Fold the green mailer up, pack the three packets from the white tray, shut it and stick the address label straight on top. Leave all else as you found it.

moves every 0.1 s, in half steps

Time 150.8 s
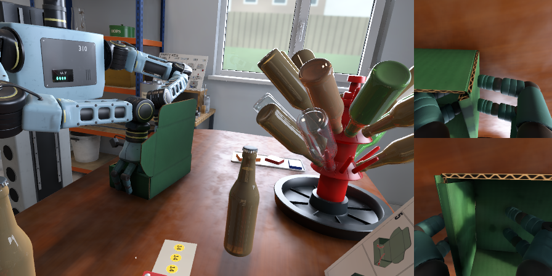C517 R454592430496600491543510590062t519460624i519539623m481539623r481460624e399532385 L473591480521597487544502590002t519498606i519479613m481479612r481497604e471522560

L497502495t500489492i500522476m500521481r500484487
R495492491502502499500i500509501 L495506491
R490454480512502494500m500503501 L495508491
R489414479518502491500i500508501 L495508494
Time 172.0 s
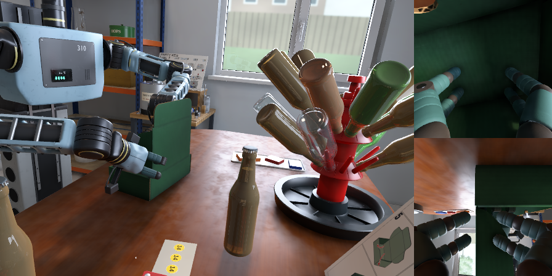C517 R467573420534557575409500541031t519478609i519525610m481521608r481476609e372535372 L471592450500600500563500577066t518541631i519459631m481460631r481544631e474520525

R520502526t500505500i500496500m500496501r500505500
R518502522t500505500i500495500m500496501r500505500
R516502521t500505500i500495500m500501501r500505500
R515502519t500505500i500495500r500505500
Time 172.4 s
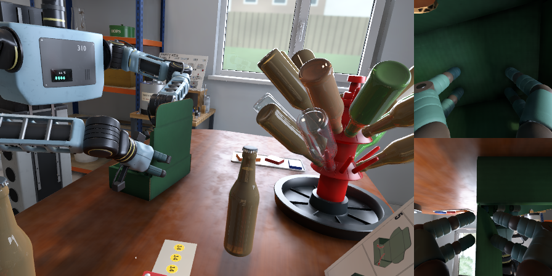C517 R470573423534557575409500541020t519484609i519519609m481519609r481482609e375536373 L471592450500600500563500577066t518541631i519458631m481460631r481544631e474520525

R515502517t500505500i500495500r500505500
R515502512t500505500i500495500r500505500
R514500511t500499500i500495500r500505500
R514500509t500498500i500495500r500505500
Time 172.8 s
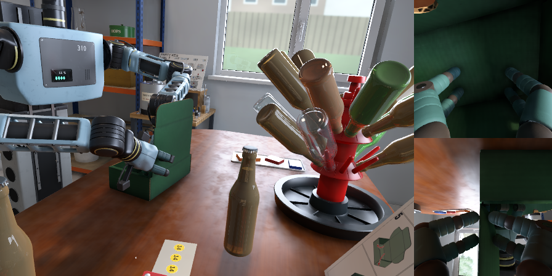C517 R472573425534557575409500541011t519487609i519514609m481521609r481487609e378536374 L471592450500600500563500577066t518541631i519458631m481460631r481544631e474520525

R513500507i500495500r500505500
Ri500495500r500505500
Rt500501499i500499499r500501499
R505500504t500507496i500491494m500490495r500508494
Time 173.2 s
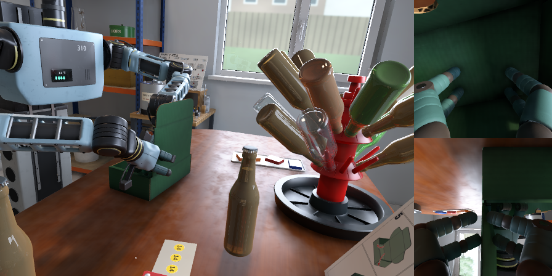C517 R473573425534557575409500542010t519486609i519512610m481521609r481490609e379536374 L471592450500600500563500577066t518541631i519458631m481460631r481544631e474520525

Rt500512491i500484485m500482487r500515486
Rt500514488i500480480m500478482r500519481
Rt500509492i500482482m500485487r500516484
Rt500506496i500484485m500489492r500514487
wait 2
R501496497t500503498i500491493m500494496r500508494
R498496496t500500499i500500499m500500499r500500499
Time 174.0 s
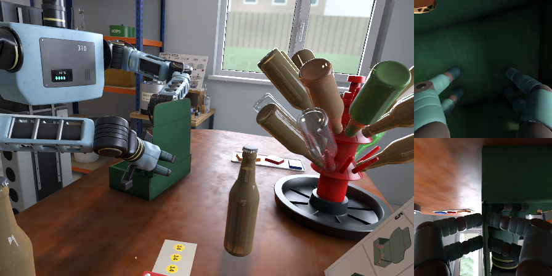C517 R473574426534557575409499542000t519494604i519508607m481512604r481494606e379536375 L471592450500600500563500577066t518541631i519458631m481460631r481544631e474520525

R497496495t500498500i500502500m500502500r500498500
R497496495t500496500i500504500m500504500r500496500
R496496493t500488501i500511499m500509502r500487500
R493496490t500475509i500524507m500526516r500474507
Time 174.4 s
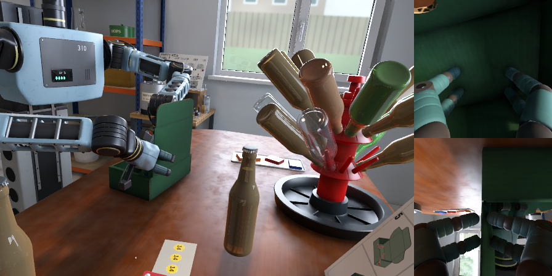C517 R472573425534557575409500542014t519485606i519515608m481518606r481486607e378536374 L471592450500600500563500577066t518541631i519458631m481460631r481544631e474520525

R484492477t500471520i500533522m500542526r500457522
R473490460t500476523i500523522m500539523r500474522e469482480
R458486450i500513515m500524513r500482516 L500520504
R447486451t500493507i500507506m500503503r500496506 L498514505
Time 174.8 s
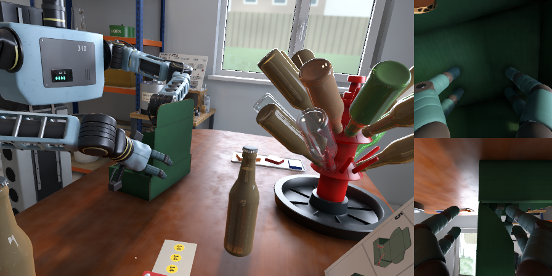C517 R467571419534557574409500542068t519457630i519542629m481558631r481455630e374534372 L471592450500600500563500577067t518541631i519458631m481460631r481544631e474520525

R435486466t500496502m500490500 L483478511
R428490483m500489500 L469438518
R421490496m500492499 L451398528e512452528
R416490503 L443378541500504500500t500502500i500498500m500497500r500502500e513440538
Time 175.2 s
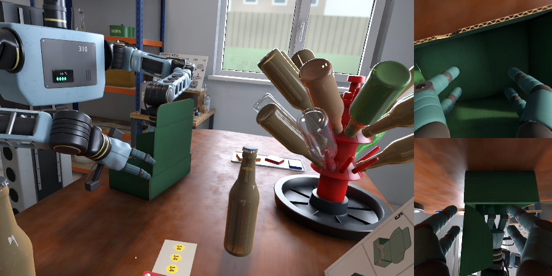C517 R456570415535557574409500542075t519454631i519545631m481547631r481454631e363531368 L466582452500600500563500577072t518545631i519456631m481457632r481544631e475517527

R415490506 L436380556500510500500
R421492505499502503500 L439392570500510500500i500498500
R443492512496522513500 L460414588495496491500
R465492518491544522500 L482440600489480483500
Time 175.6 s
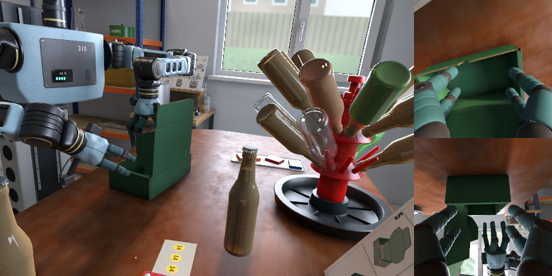C517 R445568416537560571412498548075t519454631i519545631m481546631r481454631e350525366 L458565463503600498565499576075t518546631i519455631m481455632r481546631e477508536

R482492523491552525500 L504466590484470479500
R490490521491548522500 L515486571484468479500e485548580
R495492516492540520500 L522498552487468480500e474628559
R496494513494538519500 L526504545488466481500e460662544
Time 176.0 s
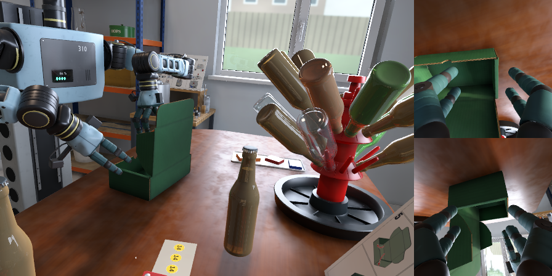C517 R443567419546568557429490569075t519454631i519545631m481546631r481454631e345520365 L460563474516598491551500586075t518546631i519455631m481455632r481546631e475513551

R496494518492546524500 L524506537493472486500e462628531
R492492524491558530500 L517504527e474570520
R492488529488568533500
R494488528487574536500
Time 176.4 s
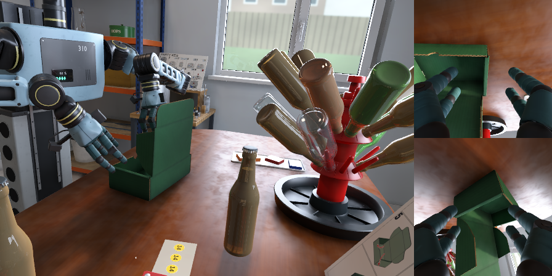C517 R442566422548579538456485588075t519454631i519545631m481546631r481454631e347519365 L463563478522597490542500591075t518546631i519455631m481455632r481546631e471529555

R497486524485578537500
R497486524484578535500
R498486526484578535500
R498488526484578535500
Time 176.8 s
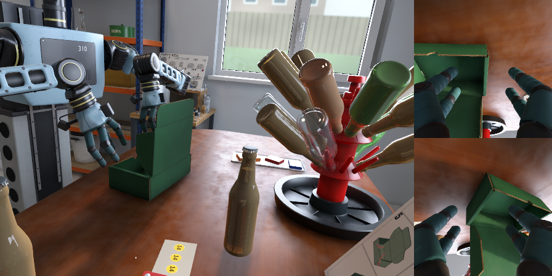C517 R442565425541590511499488599075t519454631i519545631m481546631r481454631e362524366 L463563478522597490542500591075t518546631i519455631m481455632r481546631e471529554

R496488527485578537500
R496490527485576537500e634514550
R496492522488558529500e603504541
R496494513491534518500
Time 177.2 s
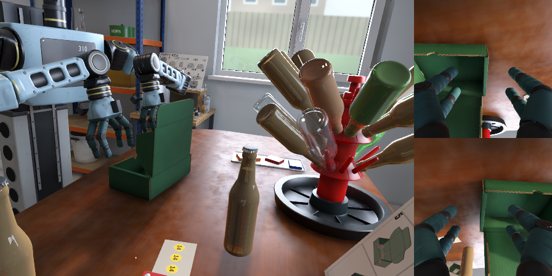C517 R441563429525597491538498592075t519454631i519545631m481546631r481454631e383527372 L463563478522597490542500591075t518546631i519455631m481455632r481546631e471529554

hold
hold
hold
hold
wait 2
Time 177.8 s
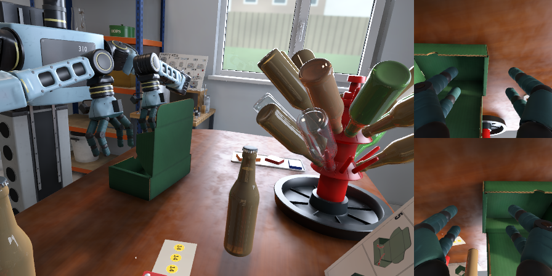C517 R441563429522597489542500591075t519454631i519545631m481546631r481454631e386527374 L463563478522597490542500591075t518546631i519455631m481455632r481546631e471530554

R498500501 L496500502
R496502502 L497500504
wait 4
Lt500502500i500497500m500497500r500502500
Lt500508501i500491501m500491501r500508501
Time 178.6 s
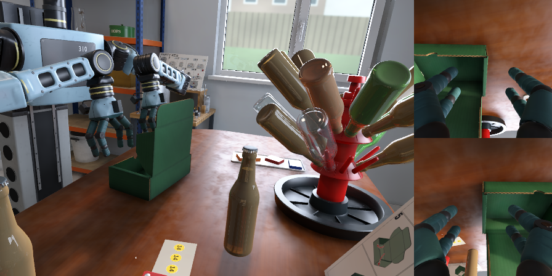C517 R441564429522597490542500591075t519454631i519545631m481546631r481454631e386527374 L463563478522597490542500591076t518546631i519454631m481454632r481546631e470530555

Lt500515501i500485501m500485501r500515501
Lt500516500i500482500m500482499r500518500
Lt500513499r500514499
hold
